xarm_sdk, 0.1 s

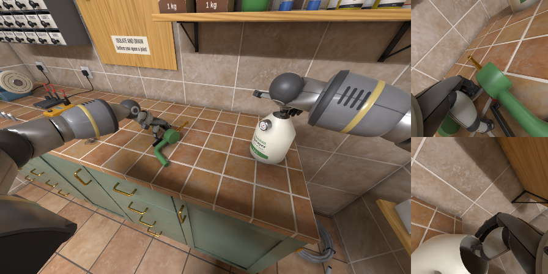R 740 -112 185, 29 -15 -95, 83 -44 33, 14, tips 13 28 104, 16 55 105, 3 54 105, -10 49 101, -24 53 92. L 657 389 19, 0 0 -100, -91 42 0, 53, tips 12 -7 104, 18 -72 105, 3 -72 105, -10 -72 102, -23 -73 92. Camera 226 27 442, 73 24 -64, 32 -95 0
right.set_servo_cartesian([739.6, -111.6, 185.0, 161.0, 0.0, 62.0])
right.set_gripper_position(149)
right.move_thumb(13.0, 27.9, 104.2)
right.move_index(16.2, 55.5, 105.0)
right.move_middle(2.9, 53.9, 104.8)
right.move_ring(-10.2, 48.9, 100.7)
right.move_little(-23.7, 52.7, 91.6)
left.set_servo_cartesian([656.7, 389.5, 19.0, 179.9, -0.2, -114.9])
left.set_gripper_position(556)
left.move_thumb(12.3, -6.8, 104.4)
left.move_index(17.6, -72.0, 105.3)
left.move_middle(3.4, -72.2, 105.0)
left.move_ring(-10.4, -72.3, 102.1)
left.move_little(-22.8, -73.0, 92.3)

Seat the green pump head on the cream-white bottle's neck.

right.set_servo_cartesian([735.2, -109.8, 206.9, 161.0, 0.0, 62.0])
right.set_gripper_position(373)
right.move_thumb(12.6, 15.9, 104.1)
right.move_index(17.1, 64.6, 105.1)
right.move_middle(2.9, 63.6, 104.7)
right.move_ring(-10.1, 62.5, 102.3)
right.move_little(-23.7, 64.0, 91.6)
left.set_servo_cartesian([656.9, 389.2, 16.4, 179.9, -0.1, -114.9])
left.set_gripper_position(554)
left.move_thumb(13.0, -6.6, 103.9)
left.move_index(17.6, -71.6, 105.3)
left.move_middle(3.5, -72.4, 105.0)
left.move_ring(-10.4, -72.1, 102.1)
left.move_little(-23.3, -73.8, 92.1)
